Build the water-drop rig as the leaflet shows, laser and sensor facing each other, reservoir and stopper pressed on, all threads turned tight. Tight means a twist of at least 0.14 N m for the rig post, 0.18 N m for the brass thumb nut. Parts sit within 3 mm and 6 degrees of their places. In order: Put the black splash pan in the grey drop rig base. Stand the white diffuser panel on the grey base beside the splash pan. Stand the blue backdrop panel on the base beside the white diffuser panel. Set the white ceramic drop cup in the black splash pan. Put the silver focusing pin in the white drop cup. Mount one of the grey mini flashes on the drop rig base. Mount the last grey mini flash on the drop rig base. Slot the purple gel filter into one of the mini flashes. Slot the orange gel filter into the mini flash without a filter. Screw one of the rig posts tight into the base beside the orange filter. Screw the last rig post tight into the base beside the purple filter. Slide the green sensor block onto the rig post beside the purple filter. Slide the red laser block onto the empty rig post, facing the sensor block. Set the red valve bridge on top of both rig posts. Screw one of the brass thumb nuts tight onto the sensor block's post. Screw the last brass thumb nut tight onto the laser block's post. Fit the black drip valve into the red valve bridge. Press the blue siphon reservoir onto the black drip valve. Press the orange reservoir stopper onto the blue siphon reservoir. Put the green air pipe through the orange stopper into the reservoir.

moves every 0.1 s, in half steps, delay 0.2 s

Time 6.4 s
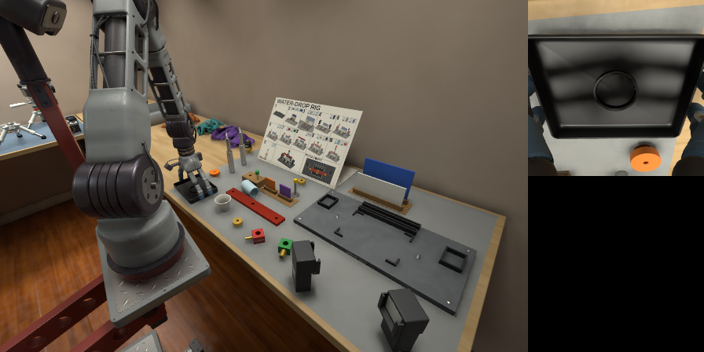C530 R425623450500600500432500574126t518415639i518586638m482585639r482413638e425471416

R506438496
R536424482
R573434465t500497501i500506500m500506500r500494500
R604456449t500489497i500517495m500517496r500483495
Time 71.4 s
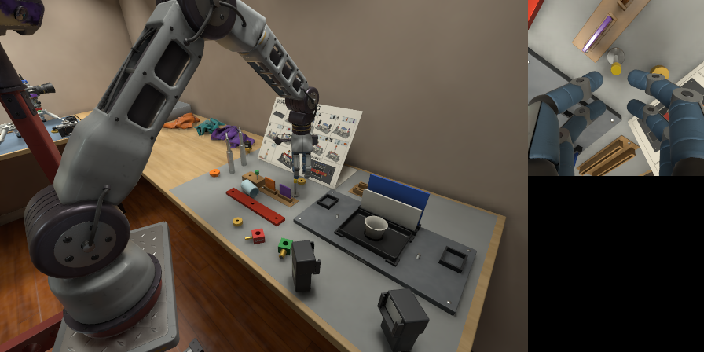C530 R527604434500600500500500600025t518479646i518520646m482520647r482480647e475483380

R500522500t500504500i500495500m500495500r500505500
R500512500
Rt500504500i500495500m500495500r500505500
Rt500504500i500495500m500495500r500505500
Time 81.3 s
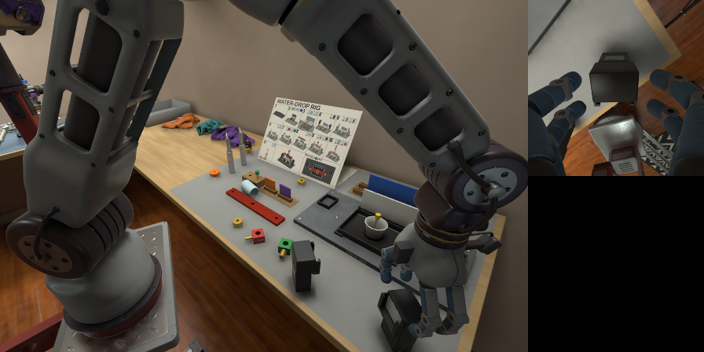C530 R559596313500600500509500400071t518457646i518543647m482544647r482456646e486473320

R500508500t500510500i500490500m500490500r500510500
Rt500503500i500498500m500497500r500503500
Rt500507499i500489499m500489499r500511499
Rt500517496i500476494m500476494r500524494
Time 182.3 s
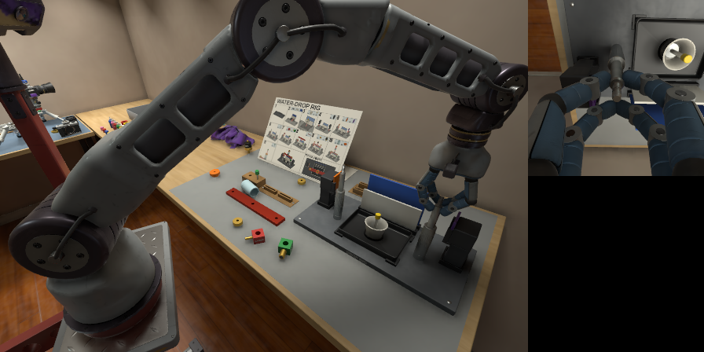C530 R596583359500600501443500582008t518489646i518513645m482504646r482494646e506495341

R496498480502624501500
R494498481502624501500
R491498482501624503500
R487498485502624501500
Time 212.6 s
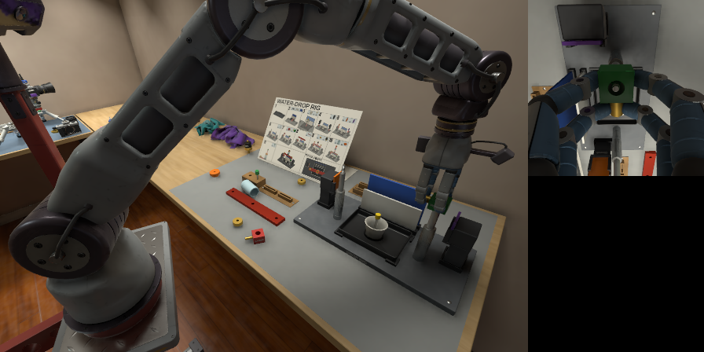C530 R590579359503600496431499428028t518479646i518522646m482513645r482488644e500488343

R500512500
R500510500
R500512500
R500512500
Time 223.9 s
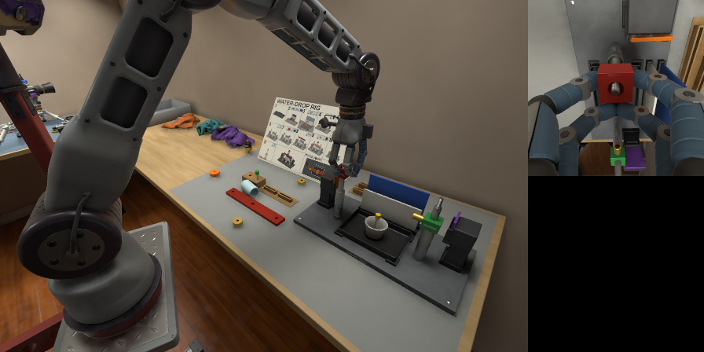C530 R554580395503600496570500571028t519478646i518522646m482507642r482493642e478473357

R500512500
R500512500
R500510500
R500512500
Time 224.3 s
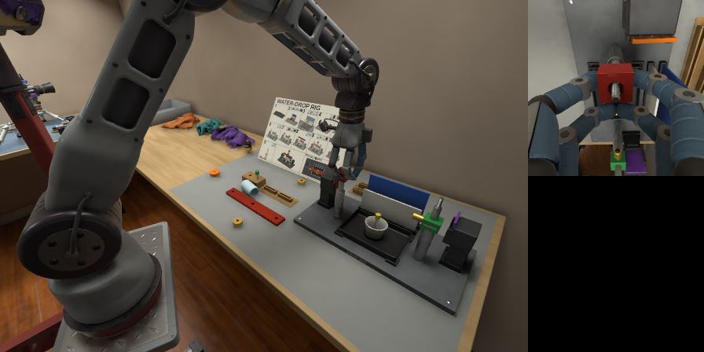C530 R554583395503600496570501571028t519478646i518522646m482507642r482493642e479474357

R500512500
R500512500
R500510500
R500512500
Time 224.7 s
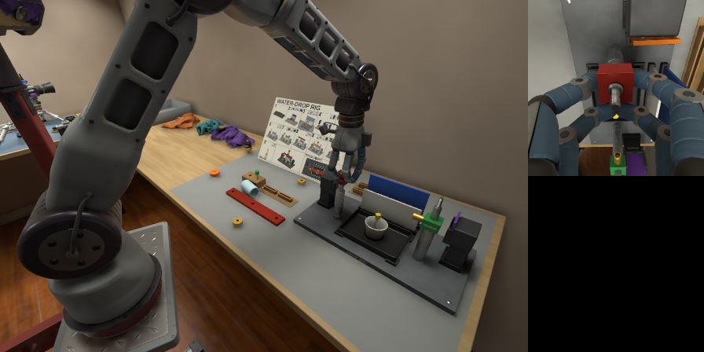C530 R554585395503600496570500571028t519478646i518522646m482507642r482493642e480475358

R500512500
R500512500
R500512500
R500512500
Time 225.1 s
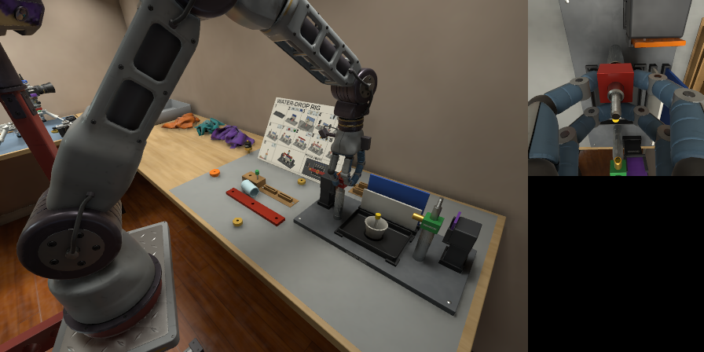C530 R554588395503600496570501571028t519478646i518522646m482507642r482493642e481475358

R500512500
R500510500
R500510500
R500512500
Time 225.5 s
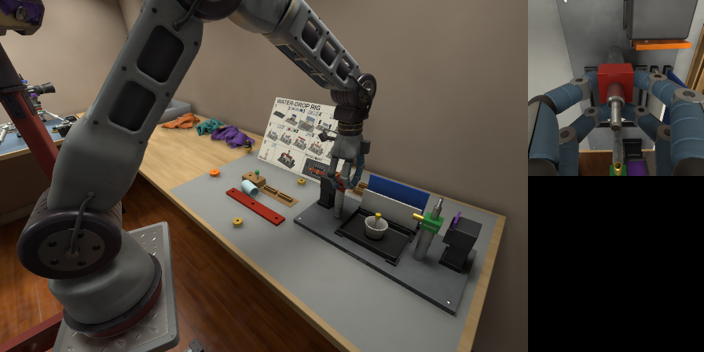C530 R554590395503600496570501571028t519478646i518522646m482507642r482493642e482476359

R500510500
R500506500
hold
hold
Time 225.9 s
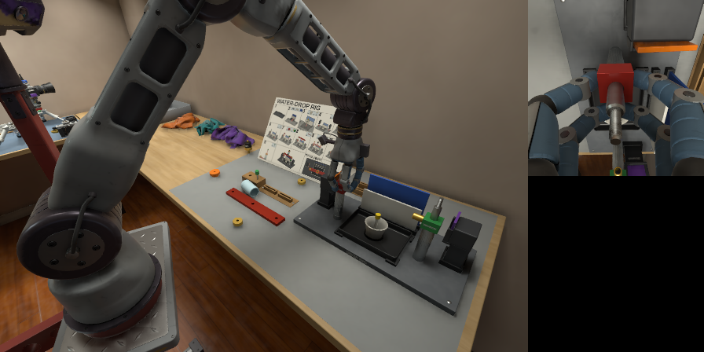C530 R554592395503600496570500571028t519478646i518522646m482507642r482493642e482477359

R500500500497500501500t500514495i500480493m500492496r500509495
Rt500501500i500498500m500499500r500501500
R500500500500500500500t500499500i500501500m500501500r500499500
hold
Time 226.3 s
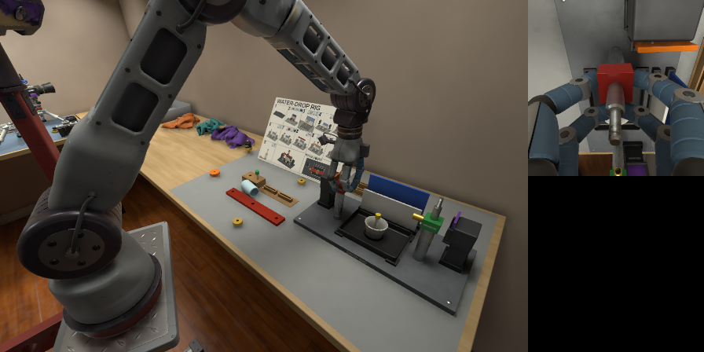C530 R554592395503600495570502571029t519478646i518523647m482507642r482493642e483477359

Rt500500499m500502500r500498500
R500500500t500499499i500500499m500502500r500498500
Rt500496500i500504500m500505501r500495501
Rt500491500i500509500m500515503r500485503
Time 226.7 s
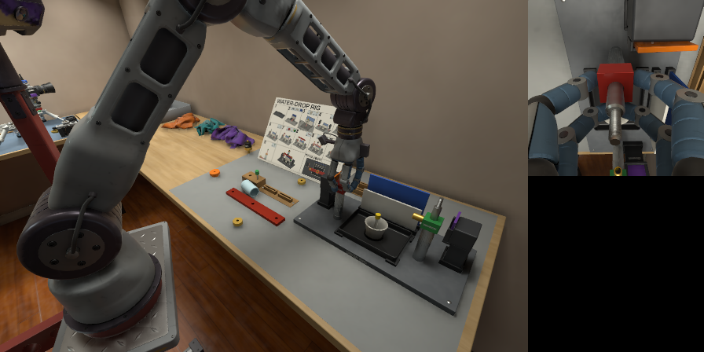C530 R554592395503600495570501571033t519476646i518524647m482509642r482492642e482477359

Rm500518504r500481504
Rt500495500i500505500m500517503r500483503
Rt500500501i500501500m500511502r500489502
R500486500t500502500i500499500
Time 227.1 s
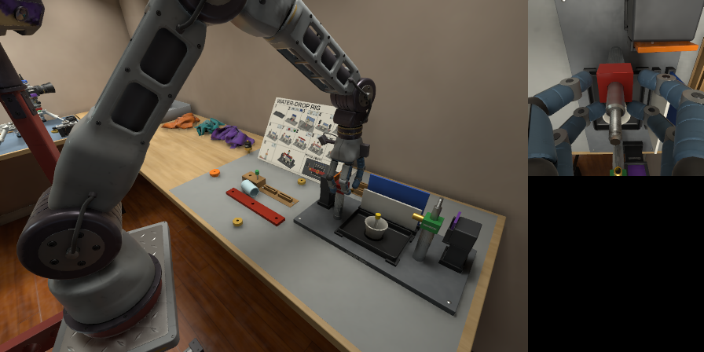C530 R554592395503600495570501571049t519467646i518532647m482525645r482475645e482477359

R500460500r500497501
R490438506t500497500i500503500m500505501r500494501
R475430519m500505500
R452452538r500496500
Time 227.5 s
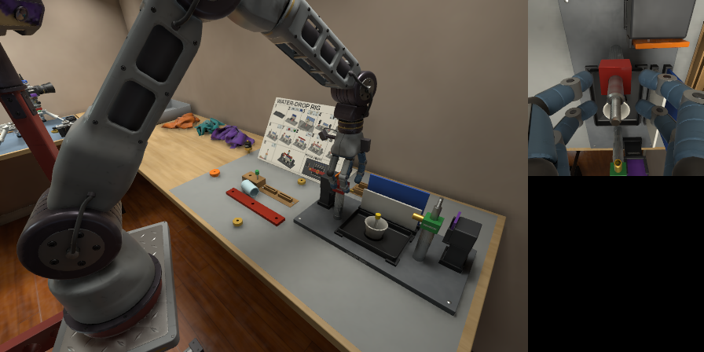C530 R553585395503600495570501571047t519469646i518532647m482531646r482469647e479474358

R427496557502500501500m500502500
R408532568503500504500
R400544566
R397546558
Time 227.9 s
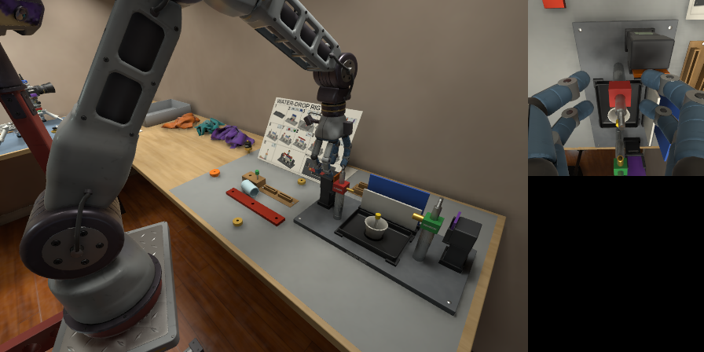C530 R539582406503600496570501571053t519466647i518534646m482535647r482465647e471470361

R394548552504500502500
R389548543
R387548533504502502500
R386550526504502502500
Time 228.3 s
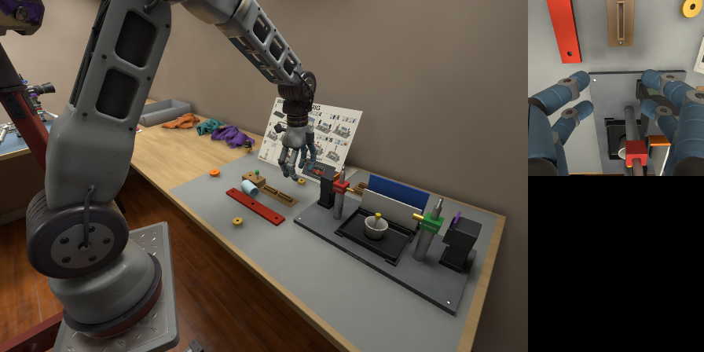C530 R517592417502600497570500571053t519466647i518535646m482535647r482465647e463469367

R386552517503500504500
R391558508503500504500
R401568502
R427570499
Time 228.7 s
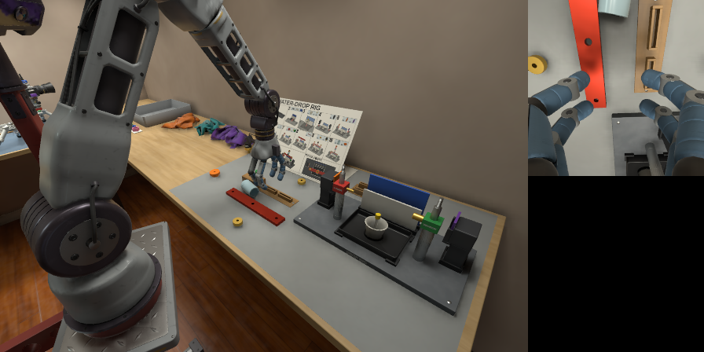C530 R493603421501600499571500571053t519466647i518535646m482535647r482465647e456468371

R465564498
R492546498502500501500
R500524500
hold
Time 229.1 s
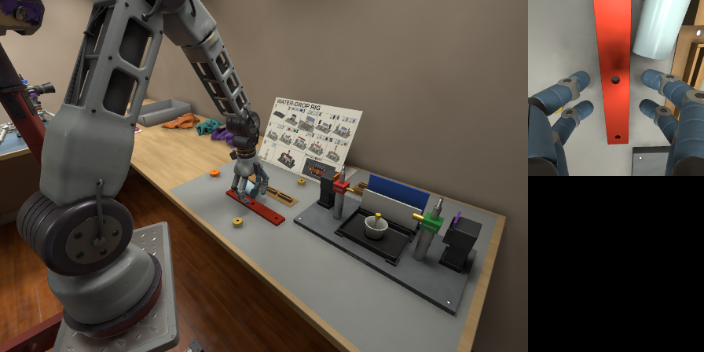C530 R483616420500600500571500570053t519466647i518535646m482535647r482465647e456472378

hold
hold
R500512500
R500524500500498500500
R500530500
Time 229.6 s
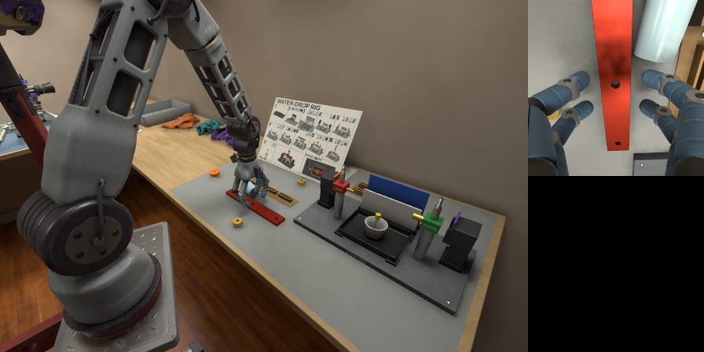C530 R483617420500600500571500570053t519466647i518535646m482535647r482465647e457473379

R500526500t500502500i500498500m500498500r500502500
R500518500t500505500i500495500m500495500r500505500
R500510500t500509500i500492500m500491500r500509500
Rt500511500i500489500m500489500r500511500
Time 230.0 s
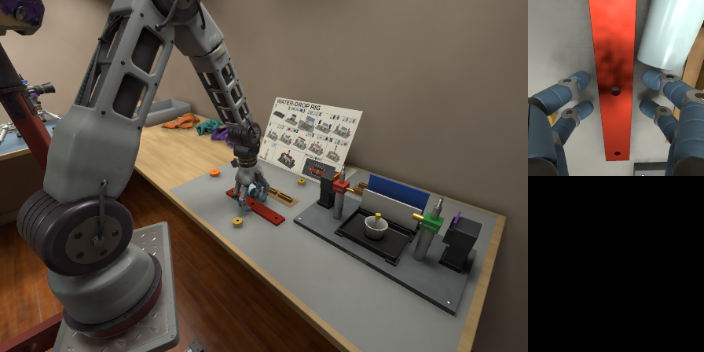C530 R483622420500600500570500571052t519466647i518534647m482534647r482466647e459476383

Rt500504499i500494499m500494499r500506499
Rt500512496i500483495m500483495r500517495
Rt500521491i500469487m500469487r500530487
Rt500528488i500462481m500462481r500538481
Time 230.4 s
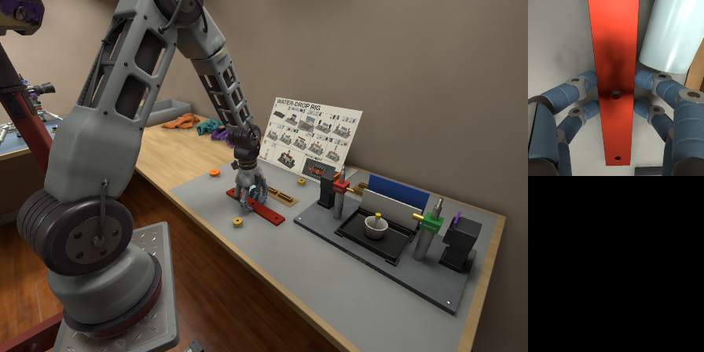C530 R483623420500600500570500571036t519474646i518526646m482526646r482474646e459476383

Ri500463482r500537482
Rt500526489m500463482
Rr500536483
hold
hold
hold
R501496498
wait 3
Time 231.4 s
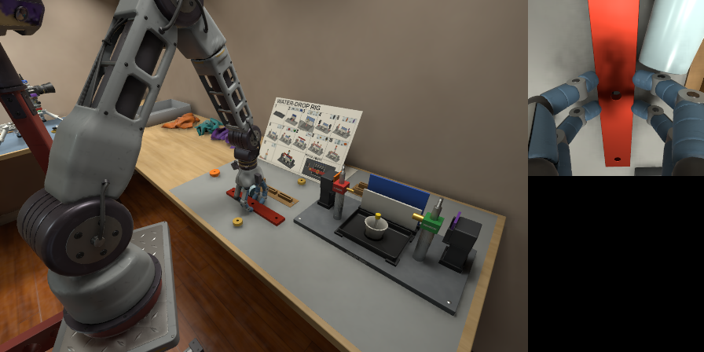C530 R484623420500600500570500571033t519475646i518525646m482525646r482475646e459476383

R500466500
R504432497
R528406485
R556400468
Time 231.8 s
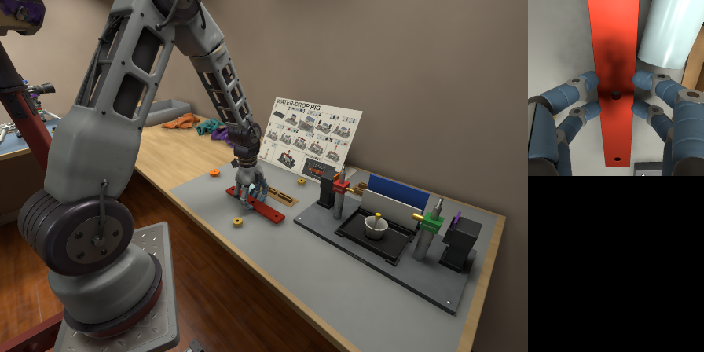C530 R484616420500600500570500571033t519475646i518525646m482525646r482475646e457472379

R583406450
R597422441
R606432437
R606432437
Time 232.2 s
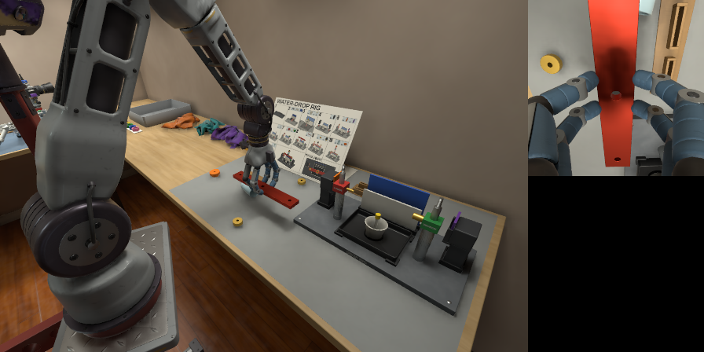C530 R499598411500600500570500571033t519475646i518525646m482525646r482475646e456465363

R608432436
R607434437
R607434437
R606432437
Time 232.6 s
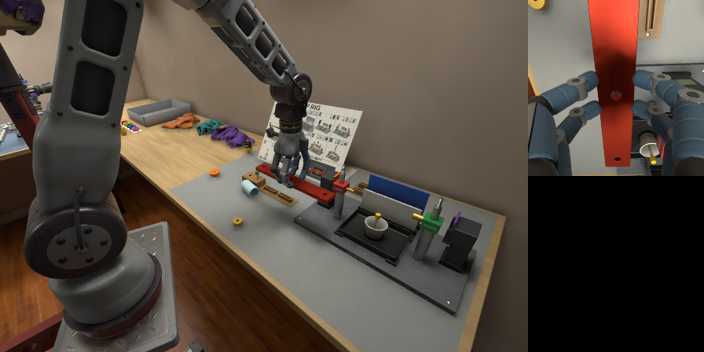C530 R522584398500600501570500571033t519475646i518525646m482525646r482475646e461463353

R606432437
R606432437
R606434439
R605438438
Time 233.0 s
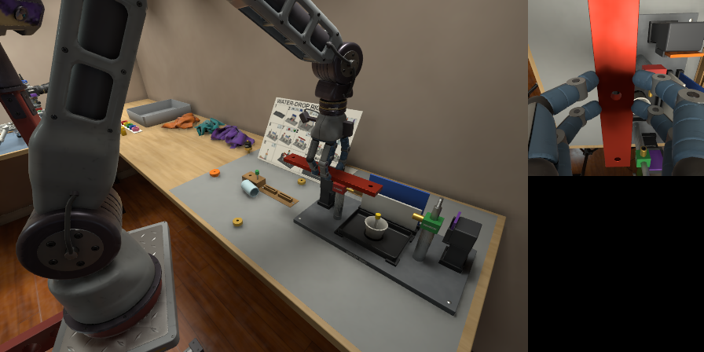C530 R544570385500600501570500571033t519475646i518525646m482525646r482475646e468464347

R596468443
R583502450
R551536470
R519550489
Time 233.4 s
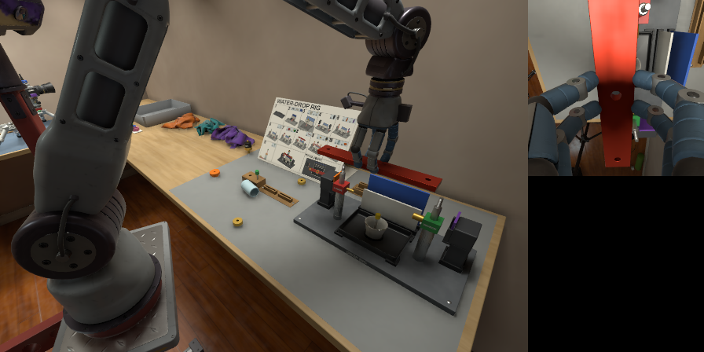C530 R564563373499600501570500571033t519475646i518525646m482525646r482475646e479470344

R501538503
R499516502
hold
hold
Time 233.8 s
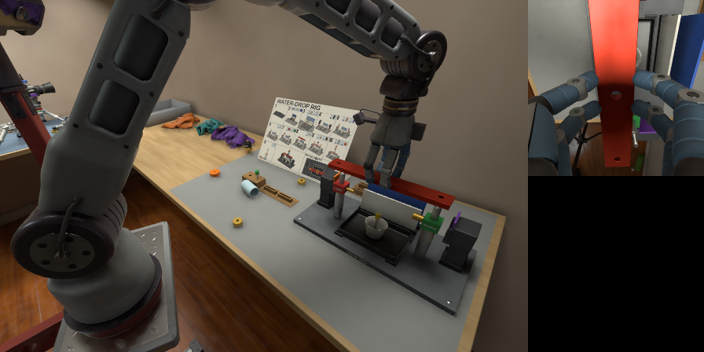C530 R567571371500600500570500571033t519475646i518525646m482525646r482475646e483473345

hold
hold
hold
R499500502
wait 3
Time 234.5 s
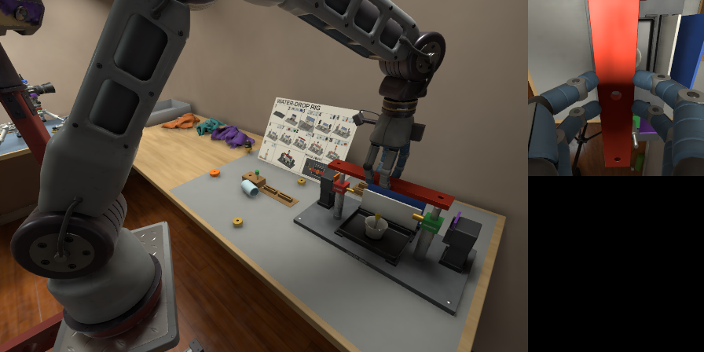C530 R567571371500600500570500571033t519475646i518525646m482525646r482475646e482473345

R502498501
R504498504
R507498508
R507500508
R507500508
R507498508
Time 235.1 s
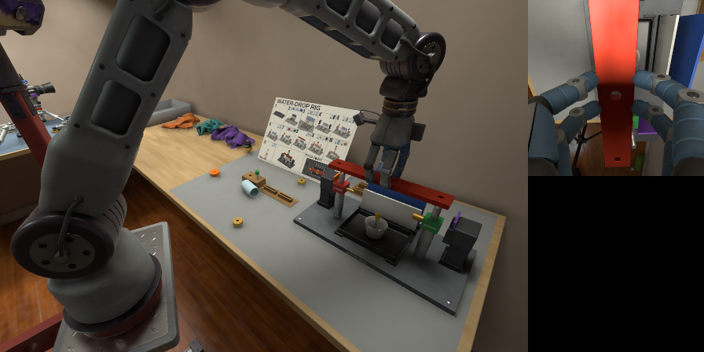C530 R568571373500600500570500571033t519475646i518525646m482525646r482475646e484474345

R509498509
R509498509
R509500509
R507500508
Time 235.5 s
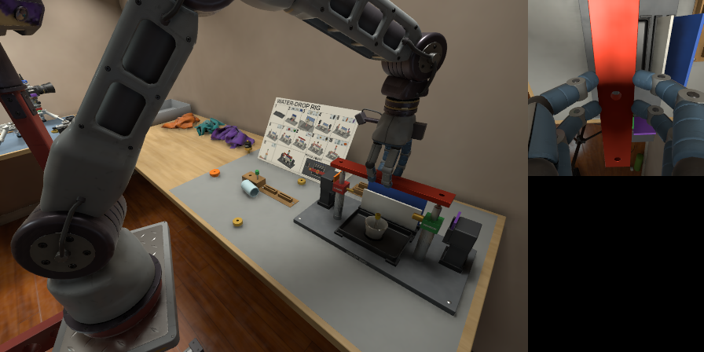C530 R569571374500600500570500571033t519475646i518525646m482525646r482475646e485475346

R508500506499500502500
R507498508
R509498509
R506502505
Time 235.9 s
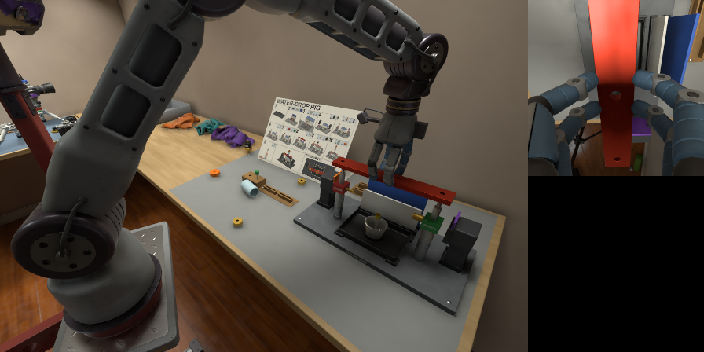C530 R571572376499600500570501571033t519475646i518525646m482525646r482475646e487477348

R502508501
R500510500
R500510500
R500510500
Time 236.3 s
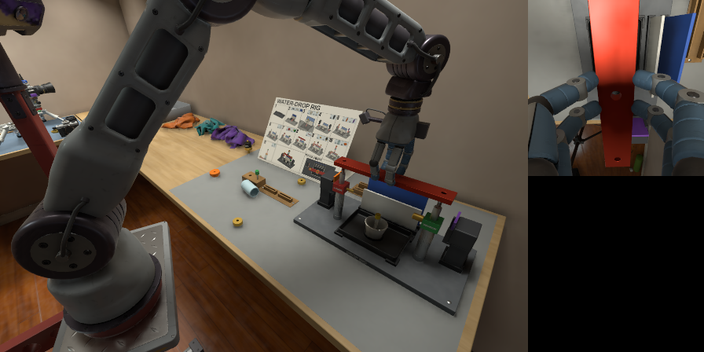C530 R572573377499600500570501571033t519475646i518525646m482525646r482475646e488478348

R498508499
R500508500
R500510500
R500510500
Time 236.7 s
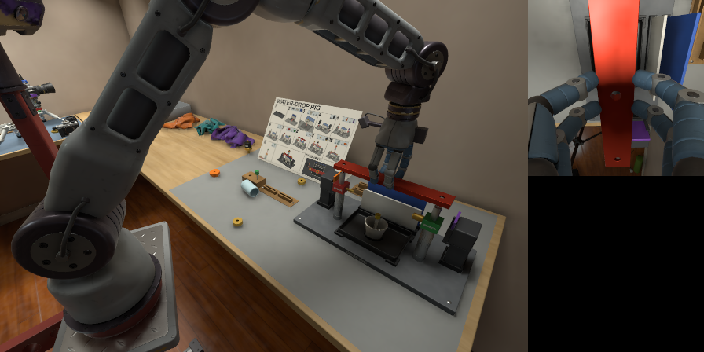C530 R572575377499600500570501571033t519475646i518525646m482525646r482475646e489478348

R500510500
R500510500
R500508500
hold
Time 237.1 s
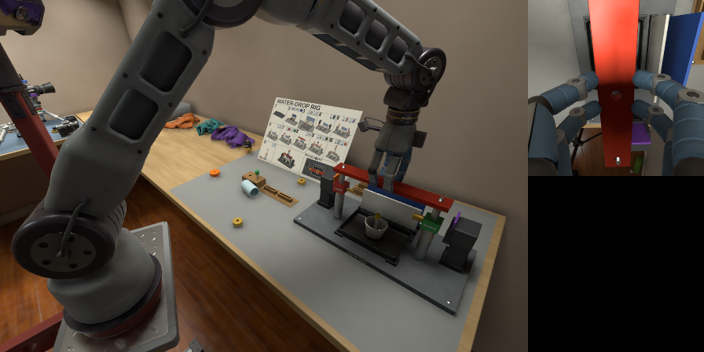C530 R572578377499600500570501571033t519475646i518525646m482525646r482475646e489479349

hold
Rt500519494i500473490m500473490r500527490
Rt500506499i500492498m500492498r500508498
Rt500499500i500500501m500500501r500500501
Ri500501500m500501500r500499500
R500500500
Rt500500499i500500499m500500499r500500499
Rt500497500i500503500m500503500r500498500
